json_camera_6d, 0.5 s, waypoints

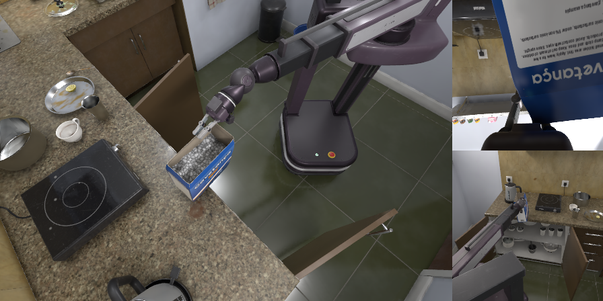R -78 -48 628, -63 77 -2, 73 59 -34, 5. Camera 1171, -4 -46 -89
{"arm": {"position": [-0.078, -0.048, 0.628], "rotation": [0.247, 0.230, 0.941, 0.732, 0.592, -0.337], "gripper": 0.005}}

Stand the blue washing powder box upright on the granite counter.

{"arm": {"position": [-0.114, 0.051, 0.574], "rotation": [0.250, 0.257, 0.933, 0.705, 0.613, -0.358], "gripper": 0.000}}
